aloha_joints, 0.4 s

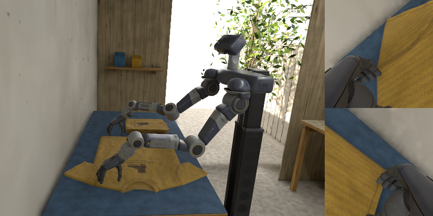R joints -3 58 61 44 -24 -56 -43, 685 -344 837, 0 0 -100, 100 0 0, 64, tips 15 7 125, 21 87 125, 4 87 125, -12 87 122, -27 88 109. L joints 8 45 3 51 5 -59 -12, 684 273 836, 0 0 -100, -100 0 0, 64, tips 15 -8 125, 21 -86 125, 4 -87 125, -12 -87 122, -27 -88 109. Torso joints 603. Base. Camera 619 1414 1494, -14 -96 -25, -99 12 7
[0.133, 0.780, 0.056, 0.891, 0.085, -1.033, -0.205, 0.67, 0.015, -0.008, 0.125, 0.021, -0.086, 0.125, 0.004, -0.087, 0.125, -0.012, -0.087, 0.122, -0.027, -0.088, 0.109, -0.060, 1.018, 1.059, 0.774, -0.418, -0.971, -0.747, 0.67, 0.015, 0.007, 0.125, 0.021, 0.087, 0.125, 0.004, 0.087, 0.125, -0.012, 0.087, 0.122, -0.027, 0.088, 0.109, 0.603, 0.000, 0.000, 0.000]

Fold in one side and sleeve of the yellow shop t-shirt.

[0.133, 0.774, 0.056, 0.893, 0.085, -1.031, -0.206, 0.66, 0.015, -0.007, 0.125, 0.021, -0.086, 0.125, 0.004, -0.087, 0.125, -0.012, -0.087, 0.122, -0.027, -0.088, 0.109, -0.058, 1.016, 1.059, 0.770, -0.416, -0.967, -0.748, 0.67, 0.015, 0.007, 0.125, 0.021, 0.086, 0.125, 0.004, 0.087, 0.125, -0.012, 0.087, 0.122, -0.027, 0.088, 0.109, 0.603, 0.000, 0.000, 0.000]
